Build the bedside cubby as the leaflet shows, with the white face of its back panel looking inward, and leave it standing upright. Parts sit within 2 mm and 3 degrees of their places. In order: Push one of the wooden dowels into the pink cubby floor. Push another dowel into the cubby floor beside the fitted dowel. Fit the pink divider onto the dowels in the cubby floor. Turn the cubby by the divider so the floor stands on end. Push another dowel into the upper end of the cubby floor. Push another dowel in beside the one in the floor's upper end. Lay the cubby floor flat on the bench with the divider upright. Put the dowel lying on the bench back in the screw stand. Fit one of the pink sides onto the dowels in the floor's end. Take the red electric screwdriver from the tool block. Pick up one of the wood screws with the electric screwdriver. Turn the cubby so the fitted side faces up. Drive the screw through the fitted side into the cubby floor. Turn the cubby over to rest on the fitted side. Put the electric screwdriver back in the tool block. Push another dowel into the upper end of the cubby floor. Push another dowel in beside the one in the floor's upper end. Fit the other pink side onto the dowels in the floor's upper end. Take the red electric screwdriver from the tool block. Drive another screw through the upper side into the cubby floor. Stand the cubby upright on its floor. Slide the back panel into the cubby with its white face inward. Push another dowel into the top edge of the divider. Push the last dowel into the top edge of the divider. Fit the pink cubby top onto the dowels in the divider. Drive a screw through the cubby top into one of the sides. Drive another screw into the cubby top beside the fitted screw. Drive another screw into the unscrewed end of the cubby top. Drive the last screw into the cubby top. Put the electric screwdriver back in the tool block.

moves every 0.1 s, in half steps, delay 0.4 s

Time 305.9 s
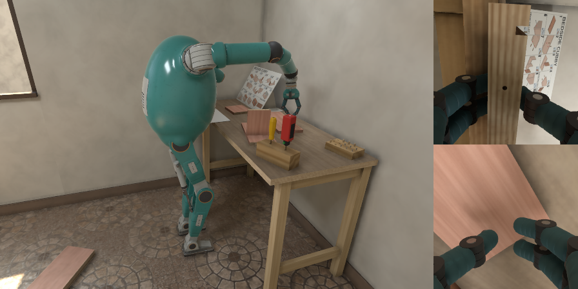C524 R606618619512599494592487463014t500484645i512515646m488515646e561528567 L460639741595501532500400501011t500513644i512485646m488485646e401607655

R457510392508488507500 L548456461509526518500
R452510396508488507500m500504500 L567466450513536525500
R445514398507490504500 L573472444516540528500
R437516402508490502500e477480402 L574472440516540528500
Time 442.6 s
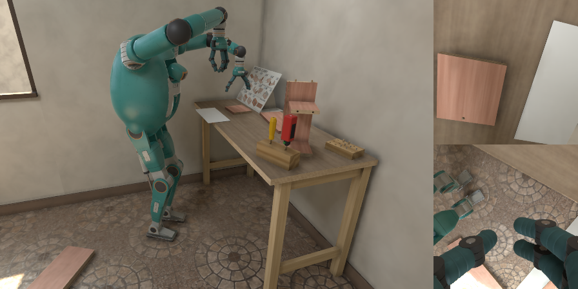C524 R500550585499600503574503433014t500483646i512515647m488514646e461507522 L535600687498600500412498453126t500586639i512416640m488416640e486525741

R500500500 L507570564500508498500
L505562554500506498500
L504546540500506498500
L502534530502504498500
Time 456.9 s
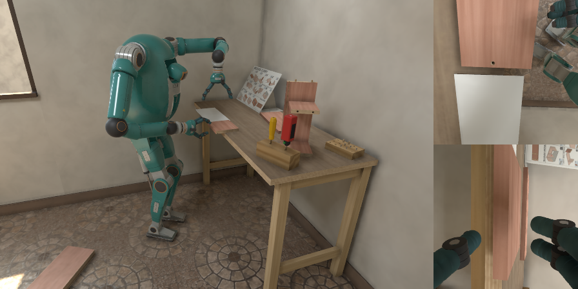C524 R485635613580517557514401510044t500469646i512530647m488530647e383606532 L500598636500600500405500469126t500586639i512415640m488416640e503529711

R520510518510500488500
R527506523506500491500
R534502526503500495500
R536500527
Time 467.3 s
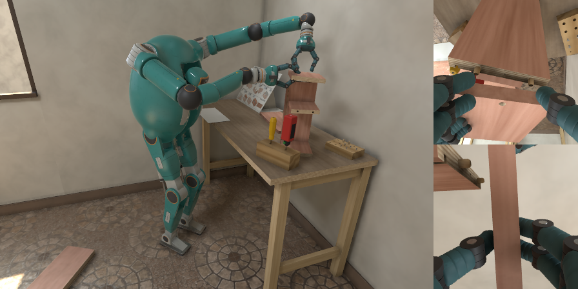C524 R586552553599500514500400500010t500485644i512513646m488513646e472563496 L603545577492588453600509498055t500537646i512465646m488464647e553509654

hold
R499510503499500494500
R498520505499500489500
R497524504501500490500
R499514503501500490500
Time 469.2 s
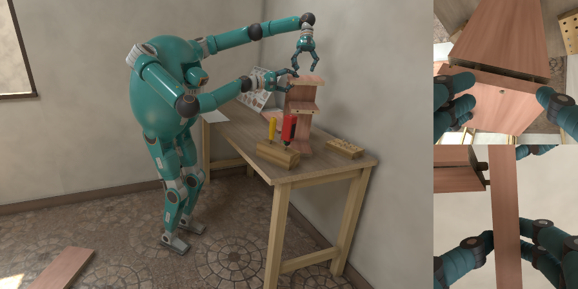C524 R585556554599492514492400500011t500485644i512513646m488512646e469573500 L602545574491588453600509497055t500537646i512465646m488464647e553509650

R498500501 L499524498
R498502501 L499518498
L499520498t500501500e501500502
R500502500 L499524498
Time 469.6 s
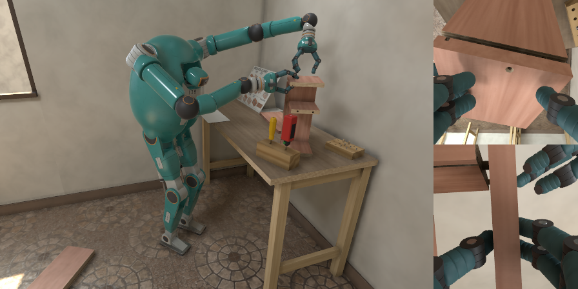C524 R585557554599492514492400499011t500485644i512513646m488512646e469574501 L601547566490588453600509496055t500537646i512465646m488464647e553511644

L499522498
L499522498t500502501
Li500499501
hold
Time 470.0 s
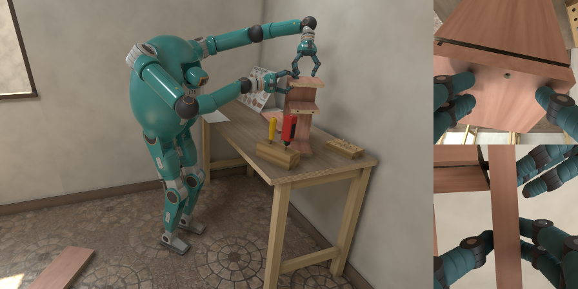C524 R585558554599492514493400499011t500485644i512513646m488512646e468574501 L601550566491587452600508496055t500536645i512464646m488464647e553510645

Rt500532483i500469483m500470482
R500498500t500512496i500489496m500489496 L499526498
R500500500t500499500i500501500m500501500 L498530497t500503501
R501500502t500498500i500502500m500502500 L500536496i500499502
R503502501t500498499i500503499m500503499 L500540496
Rt500498499i500504499m500504499
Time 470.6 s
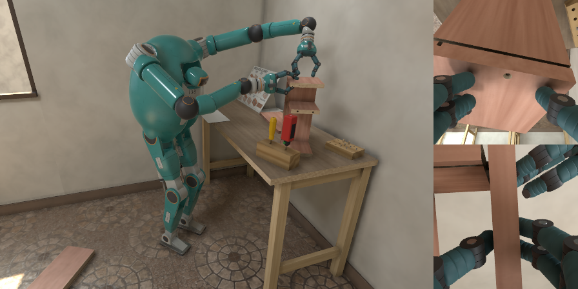C524 R585558554599492514493400499011t500484645i512513647m488512646e468574501 L601550566492587452600507496055t500536645i512464646m488464647e553510646

Rt500488500i500514500m500513500 Lt500503502
Rt500486501i500514501m500514501 Li500498502
Rt500491501
Ri500505500
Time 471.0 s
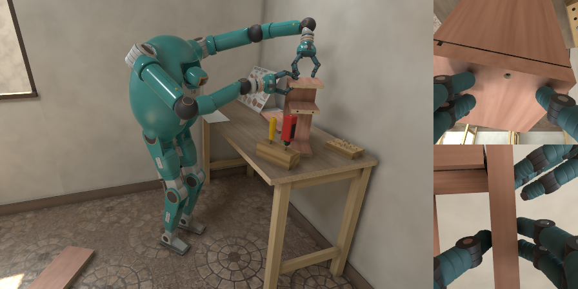C524 R585559554599492514492400499018t500481645i512516646m488516646e468575502 L601551566492587452600507496055t500537645i512465646m488464647e553511646

Li500497502
R505496497
R507496496 Lt500504501
hold
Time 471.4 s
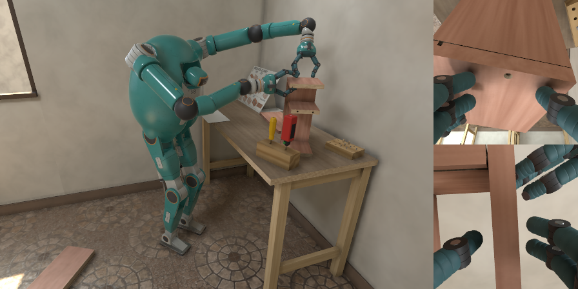C524 R585559554599492514492400499043t500469646i512529647m488528647e468575502 L601551566492587452600507496055t500536646i512465646m488464647e553511646

hold
L500540496
L500542496t500504501
L499546494i500496502
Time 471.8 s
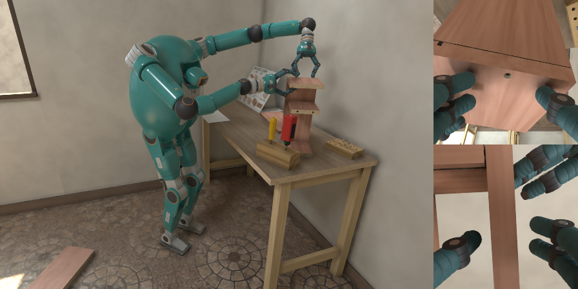C524 R585559554599492514492400499044t500469646i512530647m488529647e468575501 L601551566492587452600507496055t500537646i512465646m488464647e553511646

R505500497 L501548493t500504501
hold
Li500495502
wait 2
L500548496t500505501
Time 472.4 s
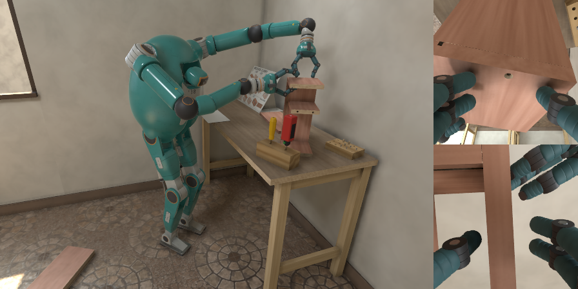C524 R585559554599492514492400499044t500469646i512530647m488529647e468575502 L601551566492587451600507496055t500537646i512465646m488464647e553511646

L500550496
hold
L502552495i500494503
hold
hold
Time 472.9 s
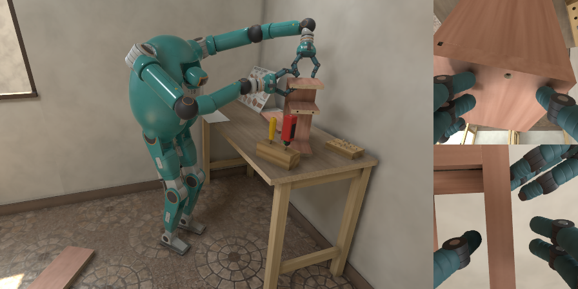C524 R585558554599492514492400499044t500469646i512530647m488529647e468575501 L600551566492587451600507496055t500537645i512465646m488464647e553511646

R476504493e481498478 L502536495i500493503
R444506490 L502518495
R430504493 L501506493i500493502
R428498506 L499496494
R435482539 L498496497
R446472567e513500516 L500498500t500499500i500503498
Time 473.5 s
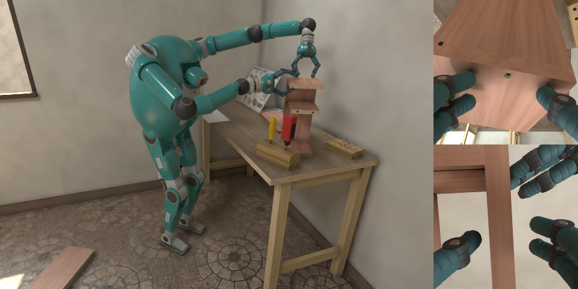C524 R579559553599492514492400499044t500469646i512530647m488529647e464576498 L601551566491587452600508496055t500537645i512464647m488464647e553511645

R456474573501502502500 Lt500497499i500505498
R465480561 Lt500496499
R473486547
R480490534
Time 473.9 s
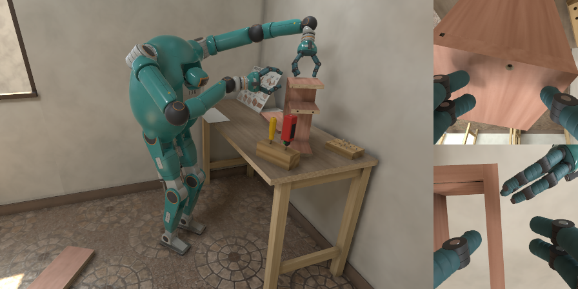C524 R564555560599491514491400499044t500469646i512530647m488529647e461577496 L600549565491588453600508496062t500541646i512459648m488464647e553510644

R489496517
R497502504498500501500
hold
hold
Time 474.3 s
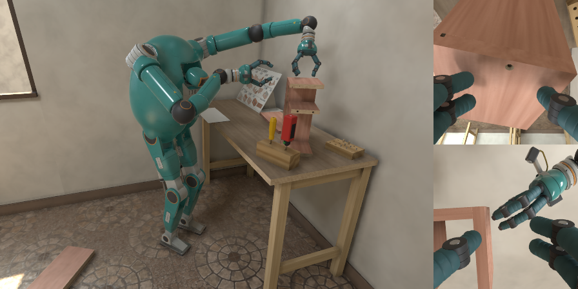C524 R557549572599492513492400499044t500469646i512530647m488529647e466579502 L601549565491588453600508496056t500537645i512463647m488464647e553510644

hold
hold
R500506500
R499510503 L502510499
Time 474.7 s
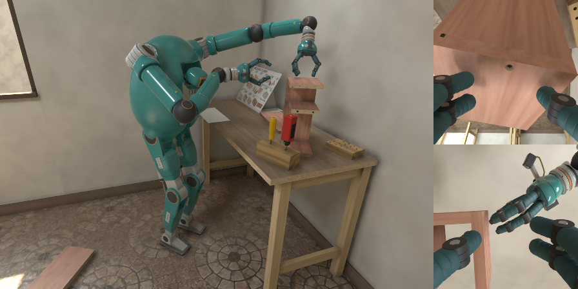C524 R557549572599492513492400500044t500469646i512530647m488529647e466578502 L601549565491588453600508496056t500537645i512463647m488464647e553510644

R499510503
L500508500
R500504500
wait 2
B500499501
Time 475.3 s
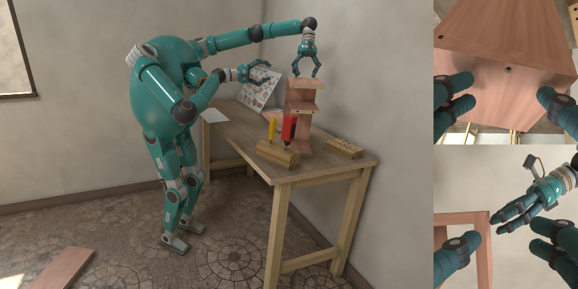C524 R557550572599492513492400500044t500469646i512530647m488529647e465579502 L601550565491588453600509496056t500537645i512463647m488464647e553511644

B500497503
B501494507
B503490512
B504486517
B505483520
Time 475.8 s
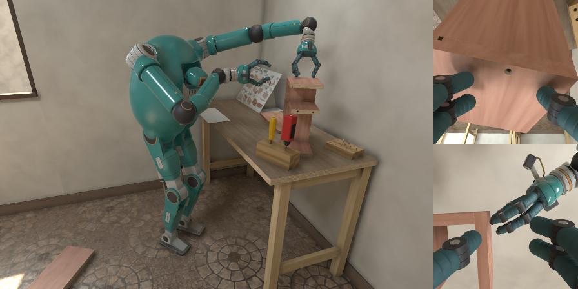C524 R557551572599492513492400500044t500469646i512530647m488529647e466579502 L601551565491588453600509496056t500537645i512463647m488464647e553511644

B505480523
B506478527
B507475531
B508472534
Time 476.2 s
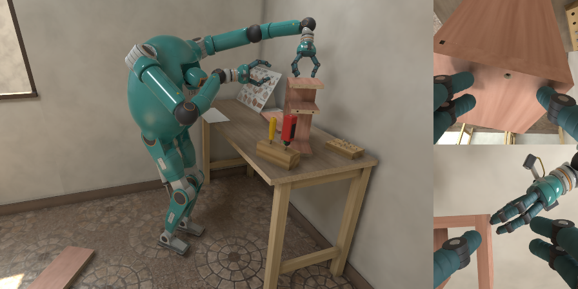C524 R557551572598492518492400499044t500469646i512530647m488529647e469579497 L601551567493588452600509502056t500537645i512463647m488464647e549511643

B509470536
B509468538
B510466541
B510464543
